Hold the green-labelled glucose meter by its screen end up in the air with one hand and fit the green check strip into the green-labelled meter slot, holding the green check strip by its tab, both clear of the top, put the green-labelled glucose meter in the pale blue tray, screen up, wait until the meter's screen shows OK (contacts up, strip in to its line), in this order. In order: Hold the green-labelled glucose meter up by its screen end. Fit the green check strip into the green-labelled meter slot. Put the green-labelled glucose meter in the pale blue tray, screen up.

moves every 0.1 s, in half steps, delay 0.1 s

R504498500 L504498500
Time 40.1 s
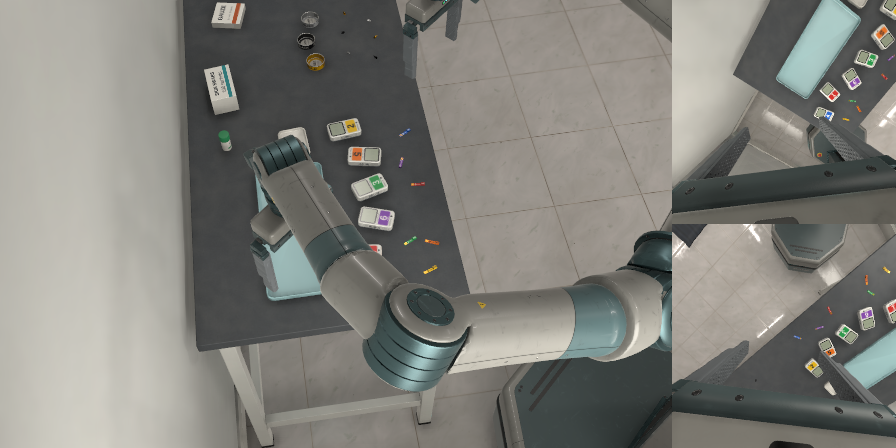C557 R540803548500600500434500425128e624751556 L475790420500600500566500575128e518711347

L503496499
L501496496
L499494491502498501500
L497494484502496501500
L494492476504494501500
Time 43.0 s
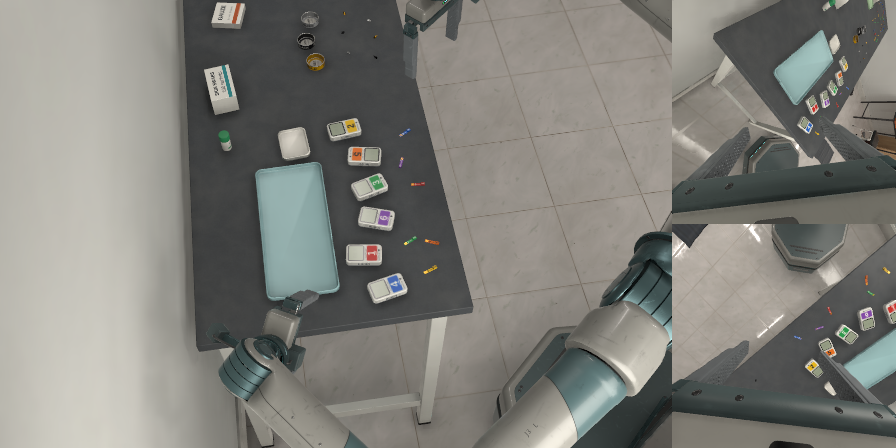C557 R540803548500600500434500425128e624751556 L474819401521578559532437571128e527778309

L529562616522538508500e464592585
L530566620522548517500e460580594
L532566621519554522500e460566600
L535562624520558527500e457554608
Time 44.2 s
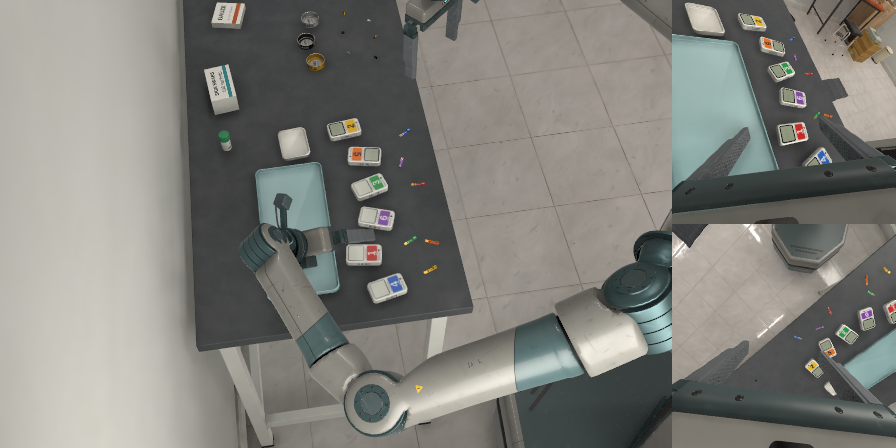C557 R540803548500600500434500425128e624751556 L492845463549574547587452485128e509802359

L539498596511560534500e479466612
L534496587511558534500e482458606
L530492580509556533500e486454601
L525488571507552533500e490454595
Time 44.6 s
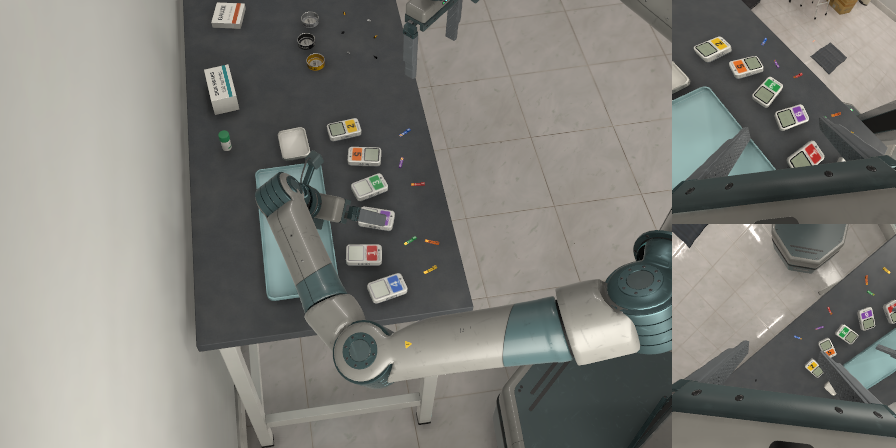C557 R540803548500600500434500425128e624751556 L498845479548581535583471452128e505797378

L521486563506550530500e494452590
L516484555504546529500e496452584
L511484549503544527500e499450577
L509482544503540527500e500456573
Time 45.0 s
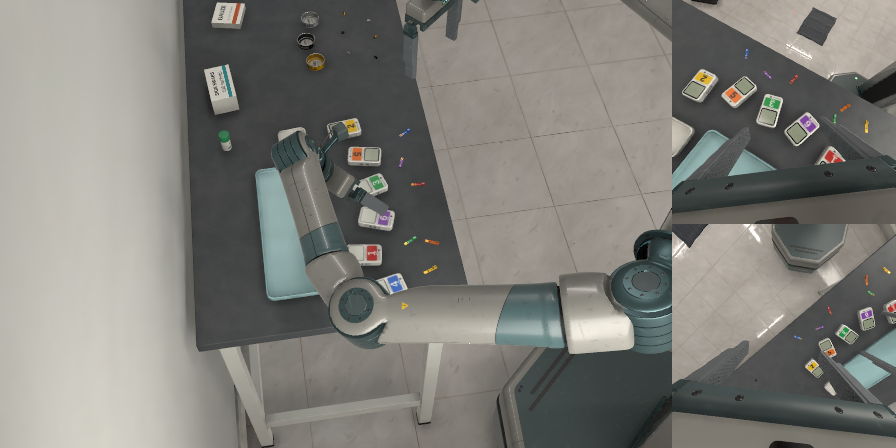C557 R540803548500600500434500425128e624750556 L501843489543587525570485431128e503789392

L507482539502536524500e503456561
L505482532500532522500e504460557
L503482527499528519500e506466551
L500484522500524517500e505468543
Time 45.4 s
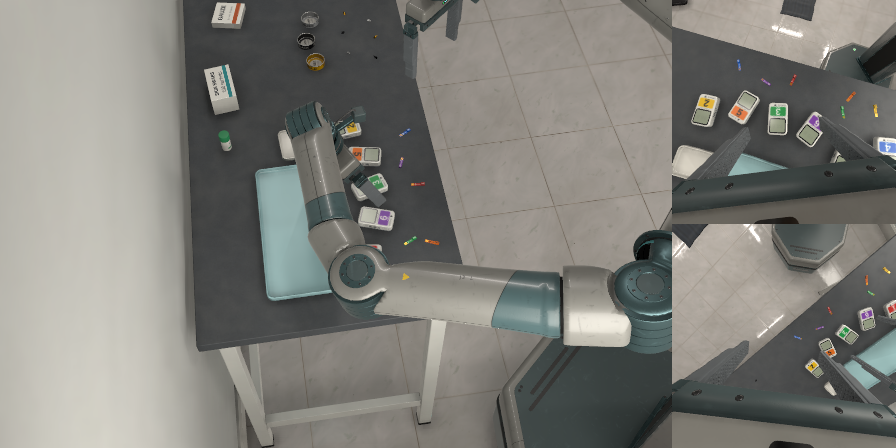C557 R540803548500600500434500425128e624751556 L502841496535592517554495416128e503781403

L501486520501522515500e506476541
L499488515500518513500e506478534
L500490511499512508500e506484530
L500492506500508506500
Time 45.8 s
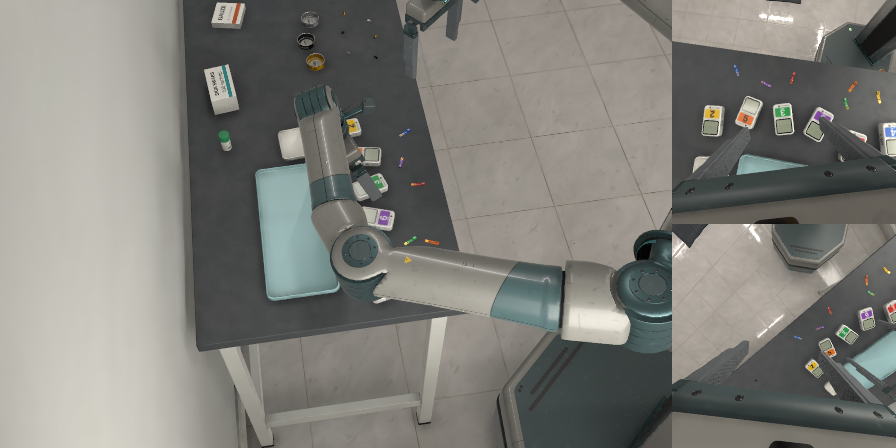C557 R540803548500600500434500425128e624751556 L502839500528595512542499409128e504776408

hold
hold
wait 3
L505496498
hold
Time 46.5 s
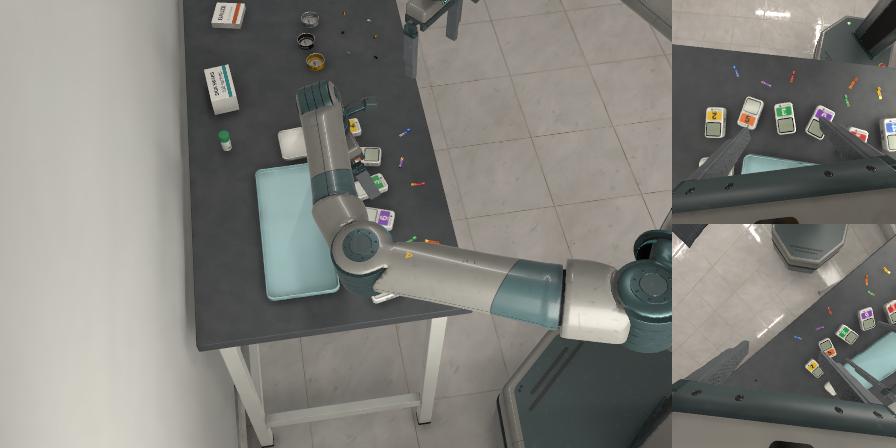C557 R540803548500600500434500425128e624751556 L501838501527596512539500408128e504775410

hold
hold
R500504487499506502500 L503498499
R497510469499512502460 L503500499500500500460
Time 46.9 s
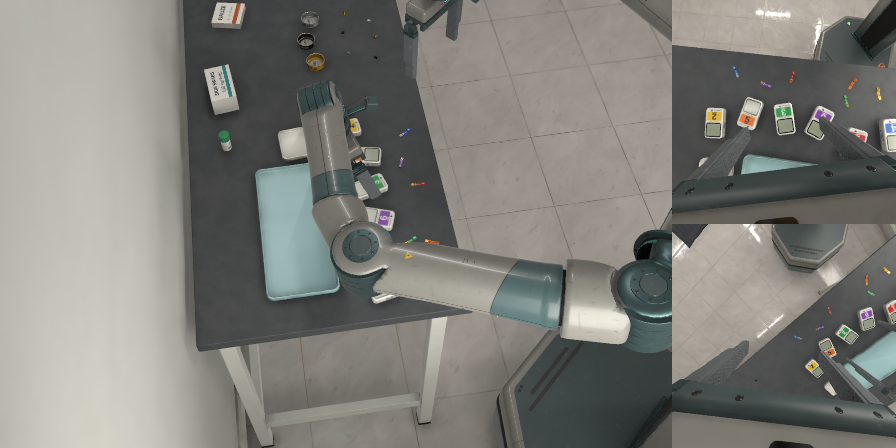C557 R540803548500600500434500425128e624751556 L502838501527596512539500408128e504775409

R494522436499526504460 L503504499500500500460
R489532408496538505460 L503508499500500500460
R487540386493550506460 L503510499500500500469
R485544375491558507460 L503512499
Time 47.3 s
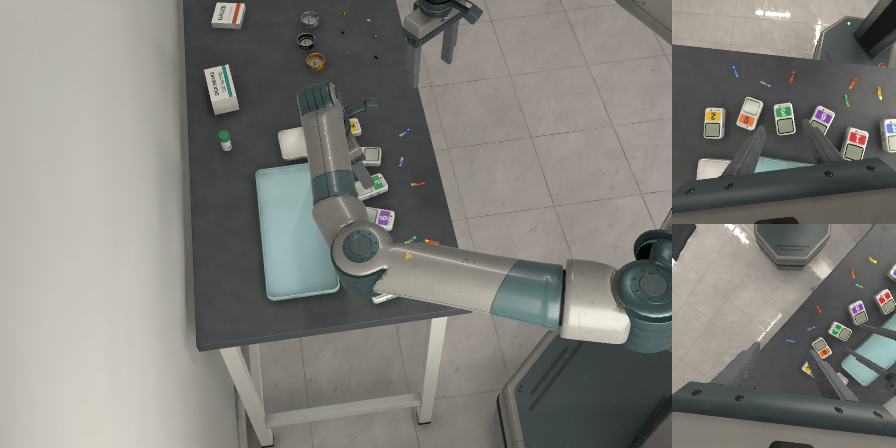C557 R539806540498600499425498434088e623753555 L502839501527596512539500408068e504775409

R485548370490564509465 L503512499
R484550372488570508500 L503512499
R485550375486574508500 L503512499
R485552375485576507500 L502512501
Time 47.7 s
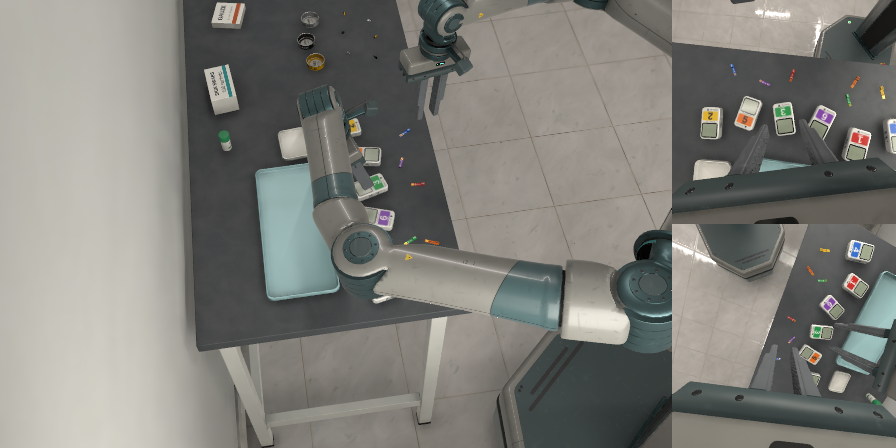C557 R535816516492600496405491470024e619759553 L502841500527596512539500408057e504776410

R486554377483578506500 L502512501
R485556379481580506500 L502510501
R488558384479582505500 L503510499
R487562386477584504500 L503510499
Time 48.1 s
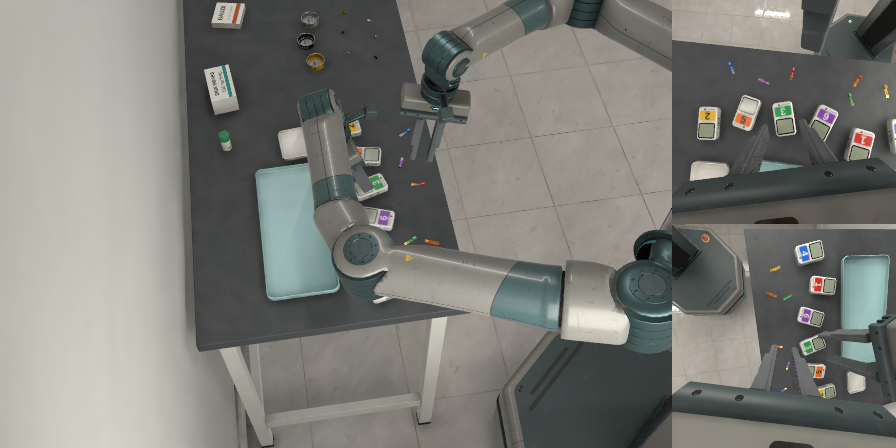C557 R532825495486599492402487517024e613766548 L502844501527596512539500408057e505778410

R487566393475584504500 L503510499
R488572400475584504500 L503512499
R491578411474582501500 L504512501
R493582427474576501500 L504510501
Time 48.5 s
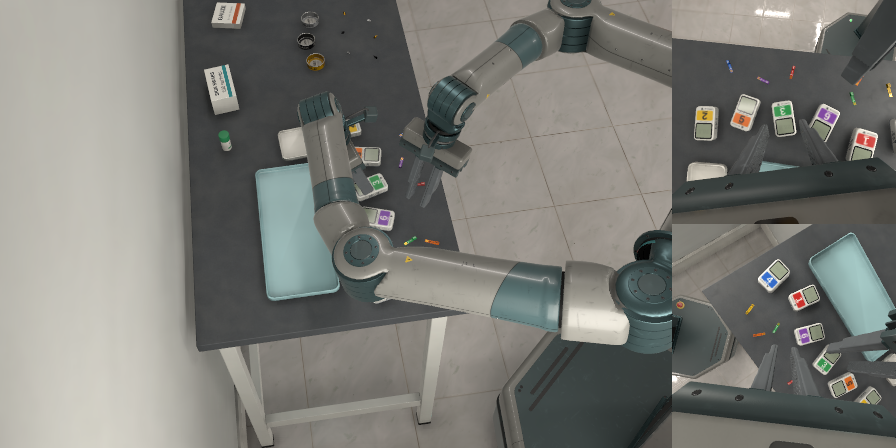C557 R530837477479597487422491562024e608777542 L502846500527596512539500408057e505779410

R495570451480558501500 L504506501
R499554474487536501500 L503504499
R502530490
R503514497497506501500
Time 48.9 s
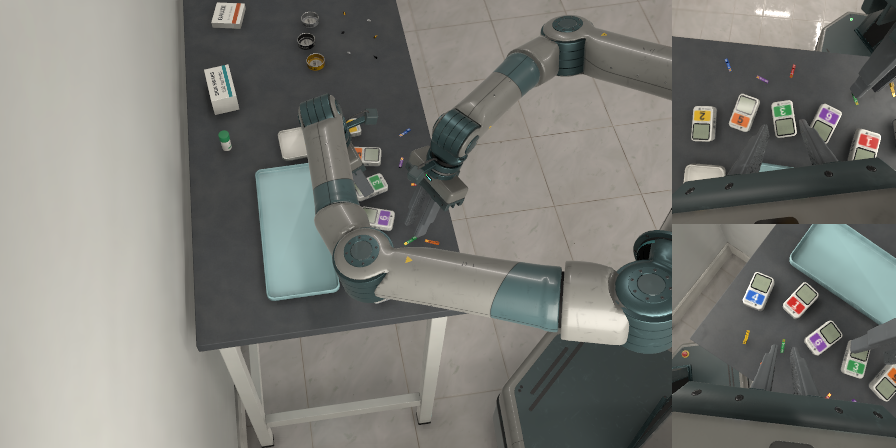C557 R528848469474595484446499584024e608789538 L502848501527596512539500408057e505780410

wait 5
R504496501
hold
hold
R504496500 L504508501
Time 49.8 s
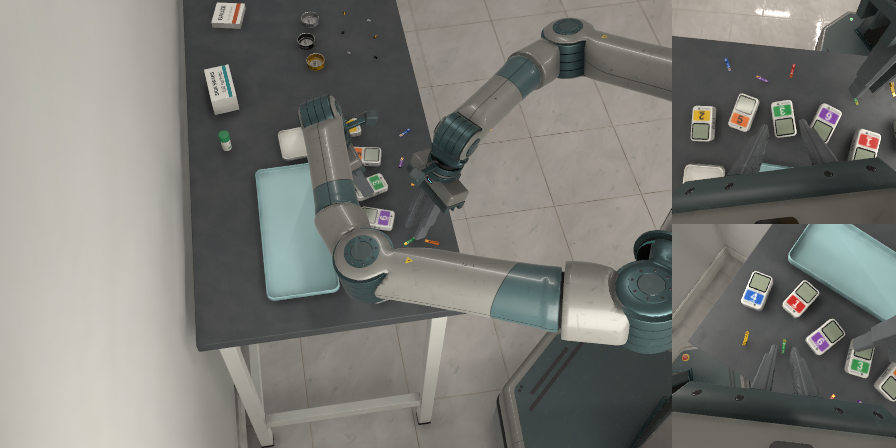C557 R529850469474595484447500585024e608790538 L502848500527596512539500408057e505780410

L504520501
L504532501
R502498501 L502536501
L502532501
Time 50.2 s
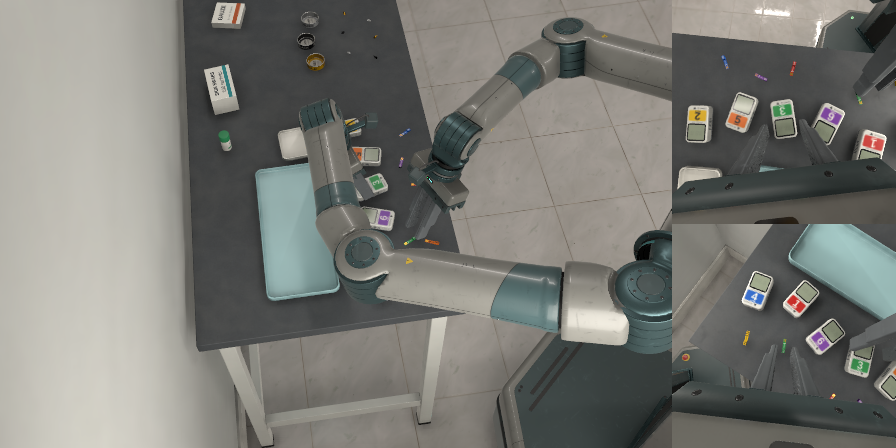C557 R529849469474595484447500585024e608790538 L502851501527596512540500408057e505782410

L504526500
L503518499
L503512499
hold
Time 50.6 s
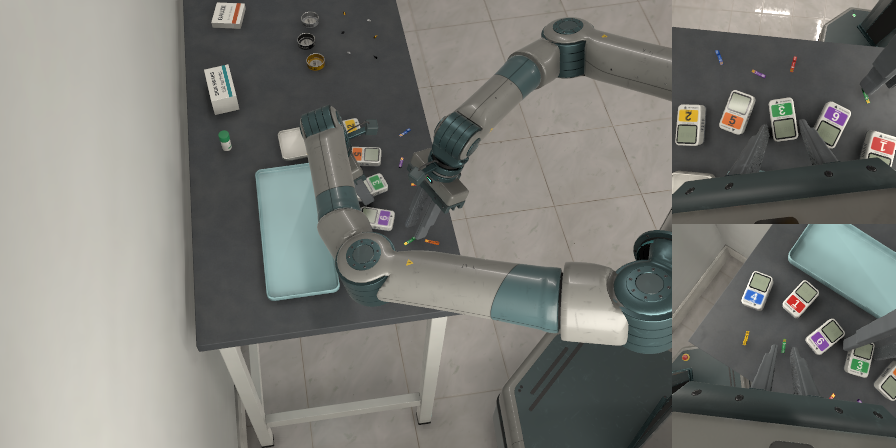C557 R529849469474595484447500585024e608790538 L502856501527596512539500408057e506784411

hold
L502502501500500500460
L502502501500500500460e502496507
L502502501500500500460
